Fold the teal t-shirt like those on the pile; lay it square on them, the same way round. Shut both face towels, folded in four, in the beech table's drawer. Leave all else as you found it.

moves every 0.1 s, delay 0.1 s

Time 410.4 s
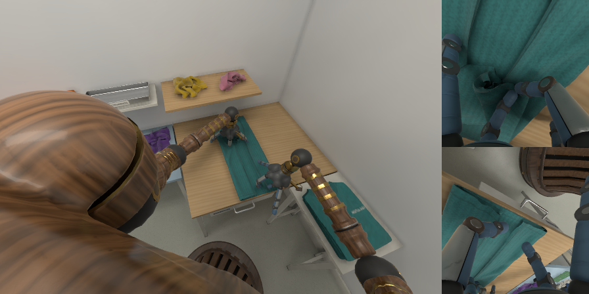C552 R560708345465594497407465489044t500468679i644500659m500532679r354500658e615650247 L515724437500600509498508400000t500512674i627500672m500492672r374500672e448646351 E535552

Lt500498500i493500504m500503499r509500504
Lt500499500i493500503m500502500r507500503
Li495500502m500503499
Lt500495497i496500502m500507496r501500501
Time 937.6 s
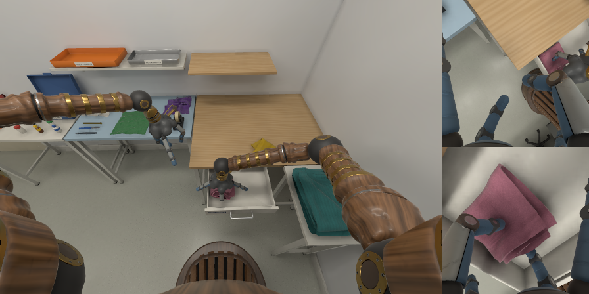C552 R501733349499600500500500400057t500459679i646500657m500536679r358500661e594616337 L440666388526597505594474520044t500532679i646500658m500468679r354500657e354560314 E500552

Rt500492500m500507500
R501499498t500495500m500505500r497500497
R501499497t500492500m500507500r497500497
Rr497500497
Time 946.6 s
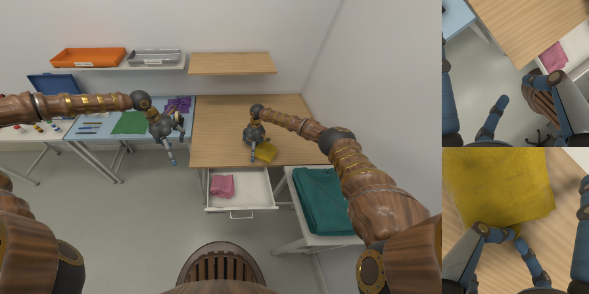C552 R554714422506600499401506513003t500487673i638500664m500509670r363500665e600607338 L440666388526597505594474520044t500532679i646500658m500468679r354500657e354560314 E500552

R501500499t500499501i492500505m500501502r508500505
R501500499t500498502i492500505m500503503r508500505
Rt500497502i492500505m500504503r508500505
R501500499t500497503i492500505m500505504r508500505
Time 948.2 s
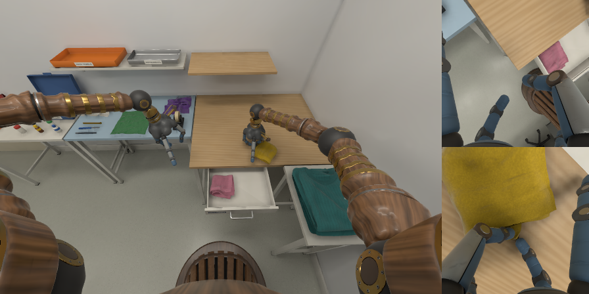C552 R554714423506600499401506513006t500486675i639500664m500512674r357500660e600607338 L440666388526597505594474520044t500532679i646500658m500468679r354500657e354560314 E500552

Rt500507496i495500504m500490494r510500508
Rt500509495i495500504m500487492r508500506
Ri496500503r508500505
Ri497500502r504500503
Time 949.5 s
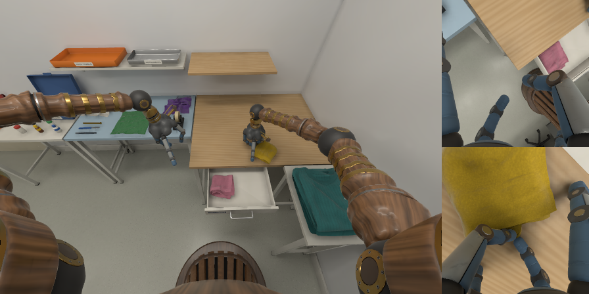C552 R554714423506600499401506513000t500489675i627500672m500509673r379500674e600608338 L440666388526597505594474520044t500532679i646500658m500468679r354500657e354560314 E500552

Ri497500501
R500502499i497500502
Ri495500502
R500501499i495500502
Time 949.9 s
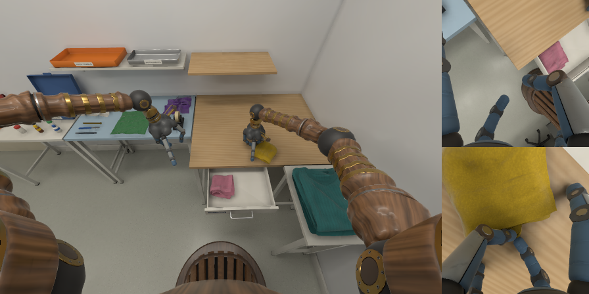C552 R554714423506600499401506513000t500489674i623500674m500509673r384500677e600608338 L440666388526597505594474520044t500532679i646500658m500468679r354500657e354560314 E500552

Ri498500501
Ri496500501
hold
Ri497500501
R500500498
hold
R500501499i499500500
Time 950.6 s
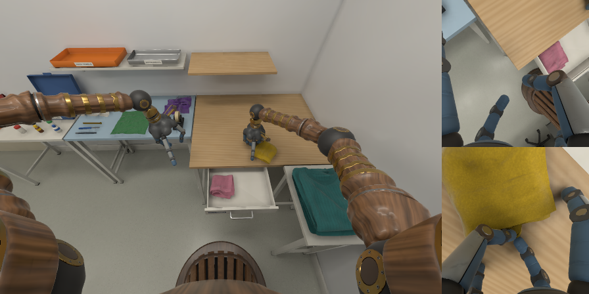C552 R554714423506600499401506513000t500489675i616500677m500509673r384500677e600608338 L440666388526597505594474520044t500532679i646500658m500468679r354500657e354560314 E500552

hold
hold
R500498499
R499495499
R499493499
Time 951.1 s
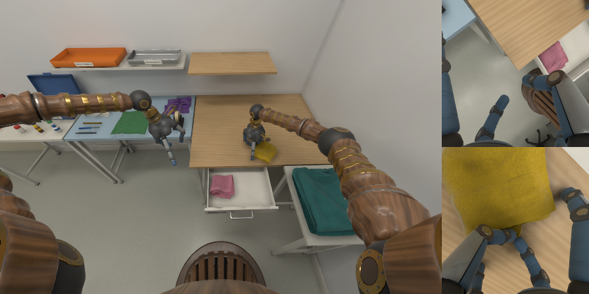C552 R554714423506600499401506513000t500489675i615500677m500509673r384500677e600607338 L440666388526597505594474520044t500532679i646500658m500468679r354500657e354560314 E500552

R499491499
R499490498
R499489498
R500489499
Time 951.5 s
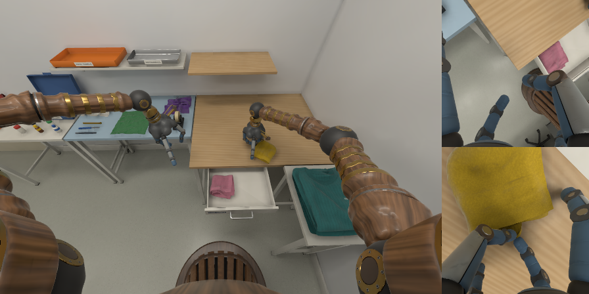C552 R553711422506600499401506513000t500489675i615500677m500509673r384500677e601606338 L440666388526597505594474520044t500532679i646500658m500468679r354500657e354560314 E500552

R499489499
R499489499
R499489498
R500488498
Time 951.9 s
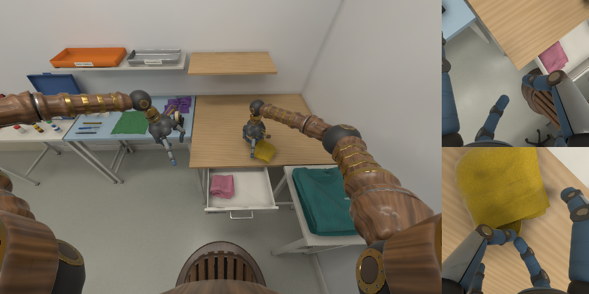C552 R552706422506600499401506513000t500489675i615500677m500509673r384500677e603604338 L440666388526597505594474520044t500532679i646500658m500468679r354500657e354560314 E500552

R500489498e499493502
R500490498
R500490497
R500490497
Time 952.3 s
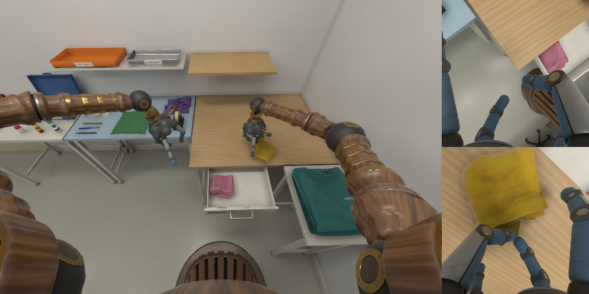C552 R552702422506600500401506513000t500489675i615500677m500509673r384500677e604602339 L440666388526597505594474520044t500532679i646500658m500468679r354500657e354560314 E500552

R500490498
R500492498
R500493498
hold
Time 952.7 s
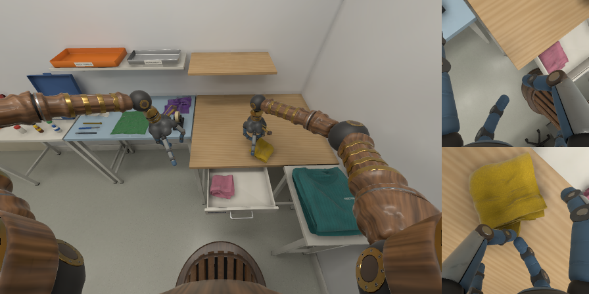C552 R552698421506600500401506513000t500489675i615500677m500509673r384500677e606600338 L440666388526597505594474520044t500532679i646500658m500468679r354500657e354560314 E500552

hold
hold
hold
R502492498
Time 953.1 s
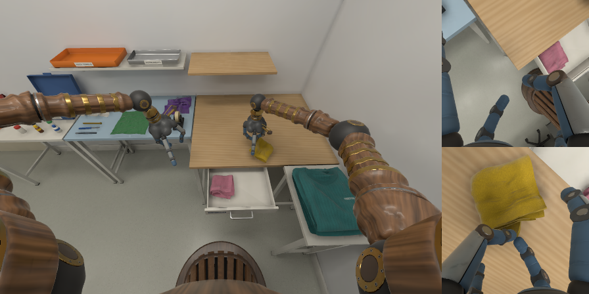C552 R552697421506600499401506513000t500489675i615500677m500509673r384500677e606600339 L440666388526597505594474520044t500532679i646500658m500468679r354500657e354560314 E500552

R503486498500501501500
R504483499
R504483498500501501500
R504481499500501501500e504490501
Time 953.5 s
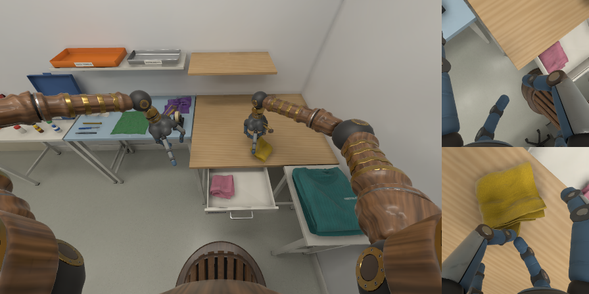C552 R553693421505600499401505513000t500489675i615500677m500509673r384500677e608598338 L440666388526597505594474520044t500532679i646500658m500468679r354500657e354560314 E500552

R504481499500501501500
R503480498500501502500
R504480498
R504479498500501501500
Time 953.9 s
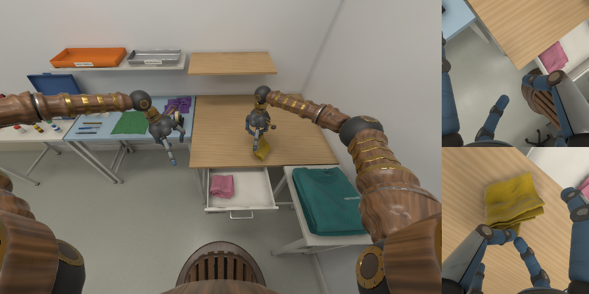C552 R554685421503600500401503515000t500489675i615500677m500509673r384500677e612594337 L440666388526597505594474520044t500532679i646500658m500468679r354500657e354560314 E500552

R502478497500501501500
R502478497500501502500e504489501
R502477497
R502476497500502501500
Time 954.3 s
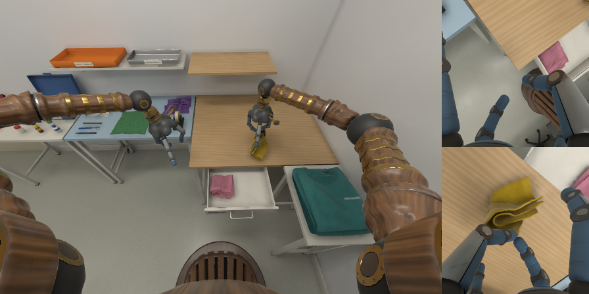C552 R555676420501600500401501516000t500489675i615500677m500509673r384500677e616590337 L440666388526597505594474520044t500532679i646500658m500468679r354500657e354560314 E500552

R501477497500502501500
R501476497501503501500
R500474496501503500500
R499474496501503500500
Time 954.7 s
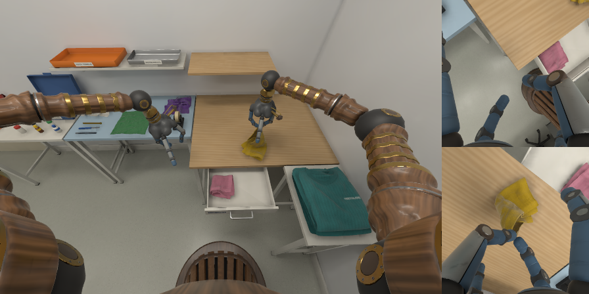C552 R555665419500600501402500520000t500489675i615500677m500509673r384500677e619586336 L439666388526597505594474520044t500532679i646500658m500468679r354500657e354560314 E500552

R498474496501504501500e501488502
R498475495500504500500e501487501
R498474495500503500500e500487502
R498474495501503500500
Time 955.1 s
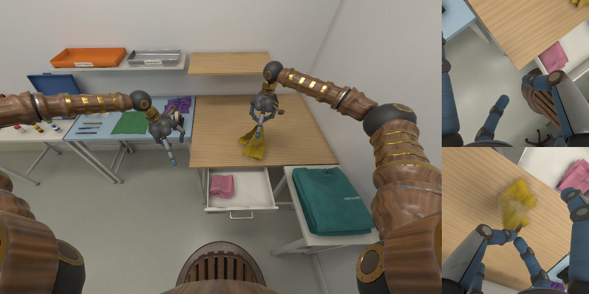C552 R554654418500600502403499525000t500489675i615500677m500509673r384500677e621580335 L439666388526597505594474520044t500532679i646500658m500468679r354500657e354560314 E500552

R498473495501504500500
R497474494501504500500
R496475495501504501500
R497475495501503501500e499488502
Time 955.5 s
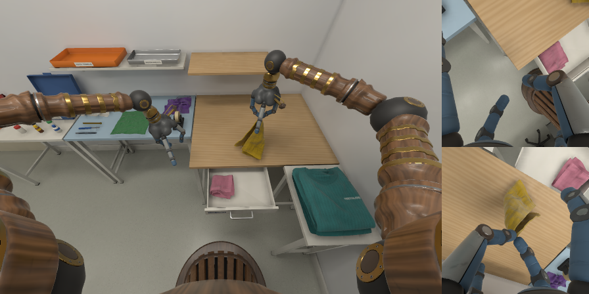C552 R553643416500600504405499530000t500489675i615500677m500509673r384500677e623575335 L439666388526597505594474520044t500532679i646500658m500468679r354500657e354560314 E500552

R497475494501503500500e499486502
R496475494501504500500e497489503
R495476495501504501500e498490502
R495477495501504501500
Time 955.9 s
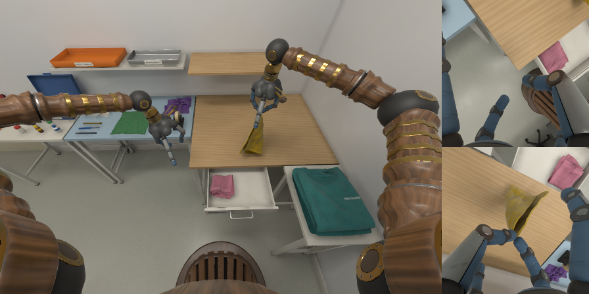C552 R551632414500600506407498536000t500489675i615500677m500509673r384500677e624570335 L439666388526597505594474520044t500532679i646500658m500468679r354500657e354560314 E500552

R495477495501505500500
R494477494501504500500
R493479494502504501500
R493479495502504501500
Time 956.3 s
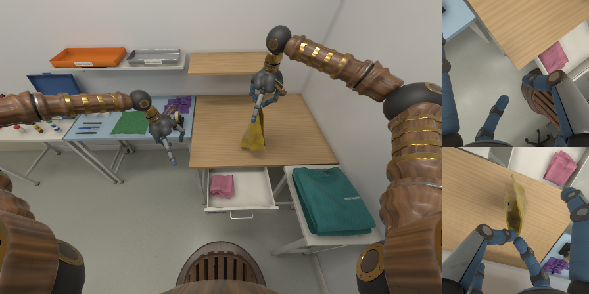C552 R549623413500600508409497541000t500489675i615500677m500509673r384500677e624564335 L439666388526597505594474520044t500532679i646500658m500468679r354500657e354560314 E500552

R493479495501504500500
R493480494501504500500e495488503
R492481495501503501500e495489503
R493482495501503501500e495492503
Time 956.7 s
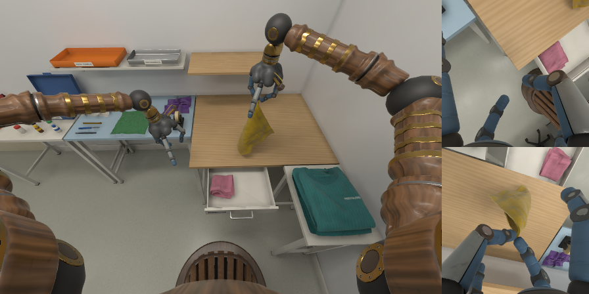C552 R545613411500599511412495547000t500489675i615500677m500509673r384500677e624560335 L439666388526597505594474520044t500532679i646500658m500468679r354500657e354560314 E500552

R493483495501504500500e493492504
R493484495501503500500e493492504
R493484495501503501500
R493485495501503501500
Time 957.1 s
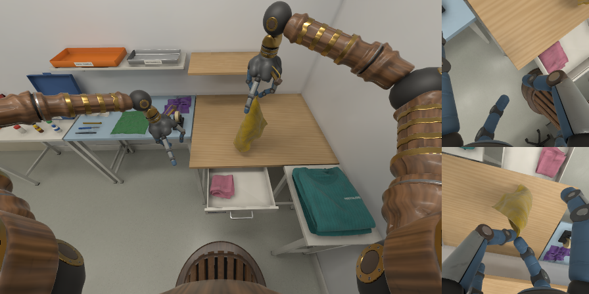C552 R542606409500599512415493551000t500489675i615500677m500509673r384500677e622556336 L440666388526597505594474520044t500532679i646500658m500468679r354500657e354560314 E500552

R494487495501502500500
R497492497501501500500
hold
R501499499
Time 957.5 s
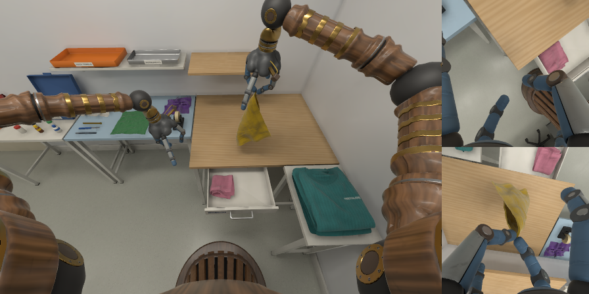C552 R539601408500599514416492554000t500489675i615500677m500509673r384500677e621553337 L440666388526597505594474520044t500532679i646500658m500468679r354500657e354560314 E500552

hold
hold
hold
hold
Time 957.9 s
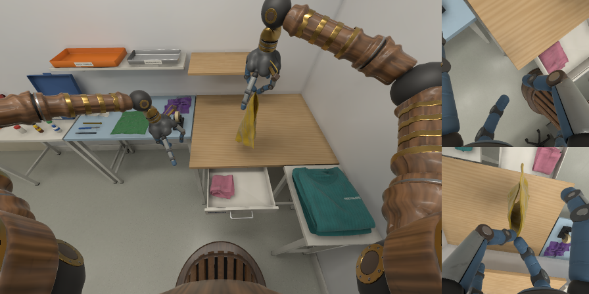C552 R539601408500599514416492554000t500489675i615500677m500509673r384500677e621553337 L440666388526597505594474520044t500532679i646500658m500468679r354500657e354560314 E500552

hold
hold
hold
hold
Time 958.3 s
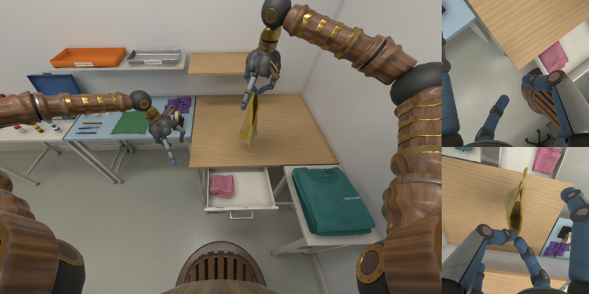C552 R539601408500599514416492554000t500489675i615500677m500509673r384500677e621554337 L440666388526597505594474520044t500532679i646500658m500468679r354500657e354560314 E500552

hold
hold
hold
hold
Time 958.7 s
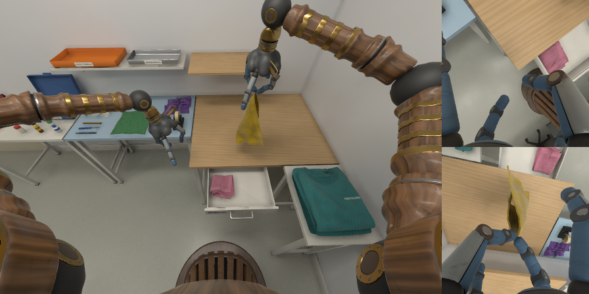C552 R539601408500599514416492554000t500489675i615500677m500509673r384500677e621554337 L440666388526597505594474520044t500532679i646500658m500468679r354500657e354560314 E500552

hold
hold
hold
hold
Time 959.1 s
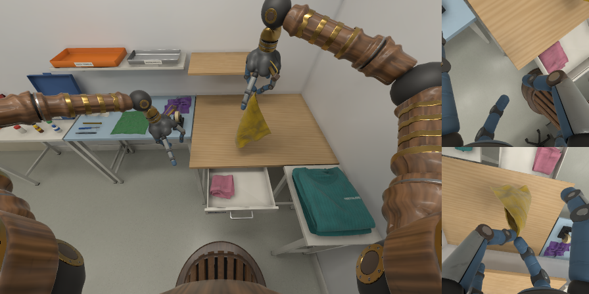C552 R539601408500599514416492554000t500489675i615500677m500509673r384500677e621554337 L440666388526597505594474520044t500532679i646500658m500468679r354500657e354560314 E500552

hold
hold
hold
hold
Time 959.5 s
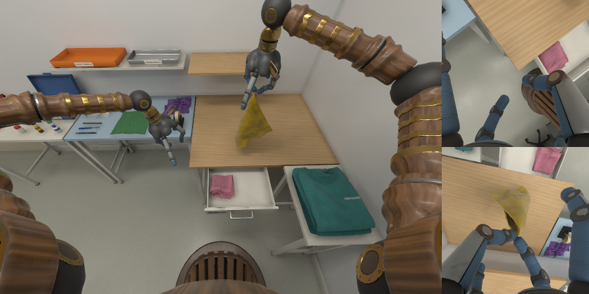C552 R539601408500599514416492554000t500489675i615500677m500509673r384500677e621554337 L440666388526597505594474520044t500532679i646500658m500468679r354500657e354560314 E500552

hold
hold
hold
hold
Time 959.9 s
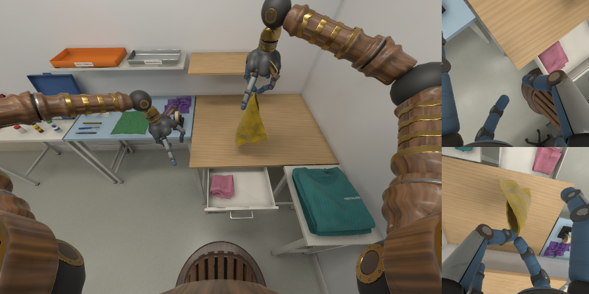C552 R539601408500599514416492554000t500489675i615500677m500509673r384500677e621554337 L440666388526597505594474520044t500532679i646500658m500468679r354500657e354560314 E500552

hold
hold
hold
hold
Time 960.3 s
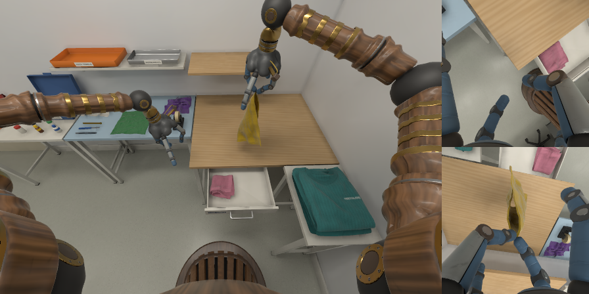C552 R539601408500599514416492554000t500489675i615500677m500509673r384500677e621554337 L440666388526597505594474520044t500532679i646500658m500468679r354500657e354560314 E500552

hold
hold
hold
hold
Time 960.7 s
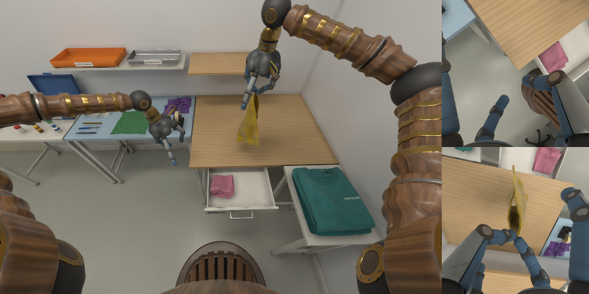C552 R539601408500599514416492554000t500489675i615500677m500509673r384500677e621554337 L440666388526597505594474520044t500532679i646500658m500468679r354500657e354560314 E500552

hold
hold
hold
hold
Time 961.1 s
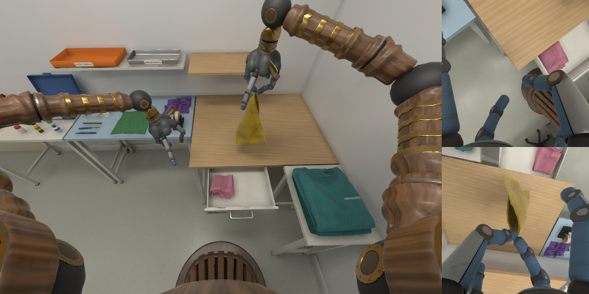C552 R539601408500599514416492554000t500489675i615500677m500509673r384500677e621554337 L440666388526597505594474520044t500532679i646500658m500468679r354500657e354560314 E500552

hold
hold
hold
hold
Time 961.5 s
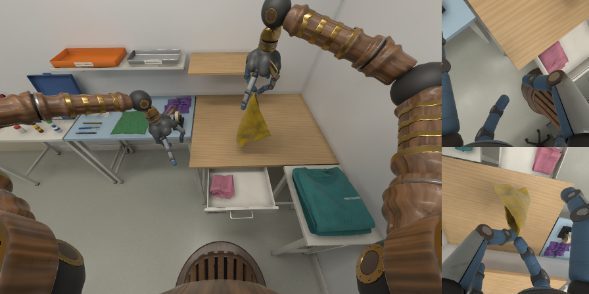C552 R539601408500599514416492554000t500489675i615500677m500509673r384500677e621554337 L440666388526597505594474520044t500532679i646500658m500468679r354500657e354560314 E500552

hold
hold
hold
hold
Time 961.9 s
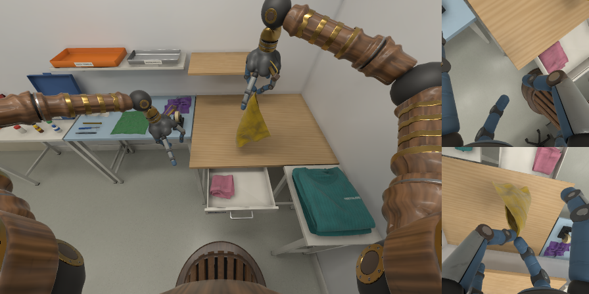C552 R539601408500599514416492554000t500489675i615500677m500509673r384500677e621554337 L440666388526597505594474520044t500532679i646500658m500468679r354500657e354560314 E500552

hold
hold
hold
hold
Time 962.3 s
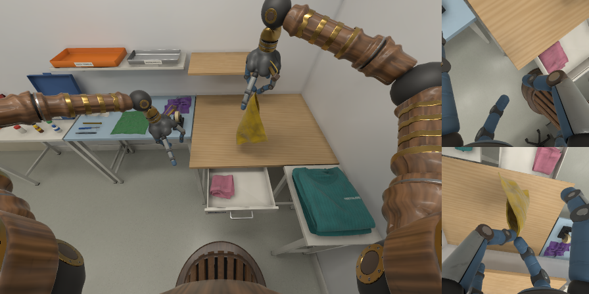C552 R539601408500599514416492554000t500489675i615500677m500509673r384500677e621554337 L440666388526597505594474520044t500532679i646500658m500468679r354500657e354560314 E500552

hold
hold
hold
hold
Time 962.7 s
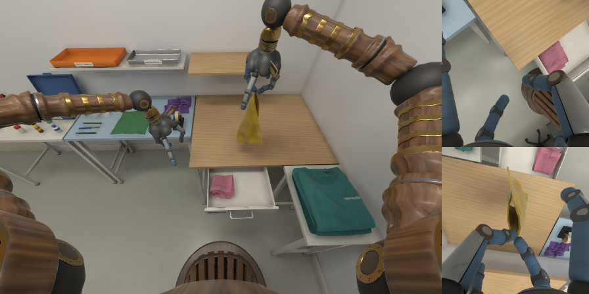C552 R539601408500599514416492554000t500489675i615500677m500509673r384500677e621554337 L440666388526597505594474520044t500532679i646500658m500468679r354500657e354560314 E500552

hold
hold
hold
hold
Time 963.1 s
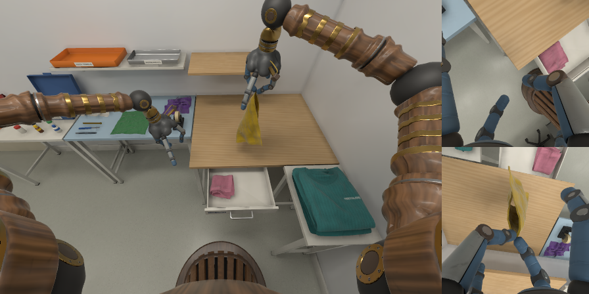C552 R539601408500599514416492554000t500489675i615500677m500509673r384500677e621554337 L440666388526597505594474520044t500532679i646500658m500468679r354500657e354560314 E500552

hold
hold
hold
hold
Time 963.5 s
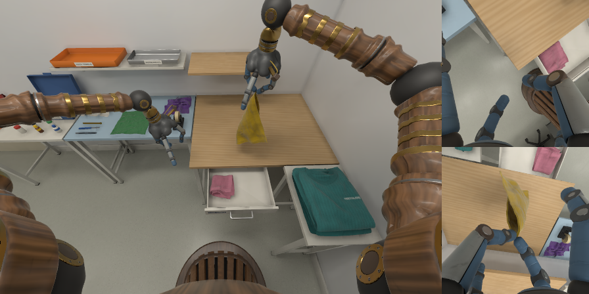C552 R539601408500599514416492554000t500489675i615500677m500509673r384500677e621554337 L440666388526597505594474520044t500532679i646500658m500468679r354500657e354560314 E500552

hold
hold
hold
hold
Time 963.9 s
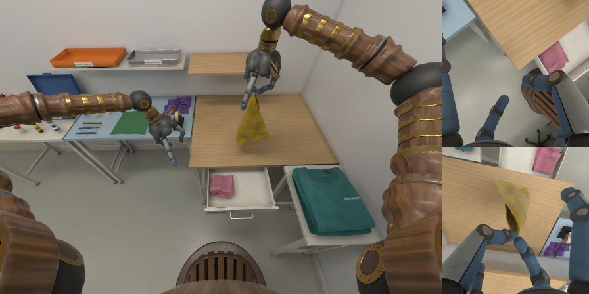C552 R539601408500599514416492554000t500489675i615500677m500509673r384500677e621554337 L440666388526597505594474520044t500532679i646500658m500468679r354500657e354560314 E500552

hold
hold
R500499498500503500500 L501498499499498499500
R500498498500506501500 L501496499498497498500
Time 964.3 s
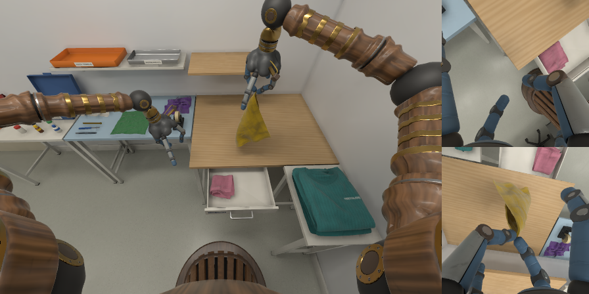C552 R539601408500599514416492554000t500489675i615500677m500509673r384500677e621554337 L440666388526597505594474520044t500532679i646500658m500468679r354500657e354560314 E500552

R500498499500508501500 L500495500497497497500
R501498499500508501500 L500495500497497497500
R500498498500508501500 L500496500497496497500
R500498498499508501500 L501495500497496497500
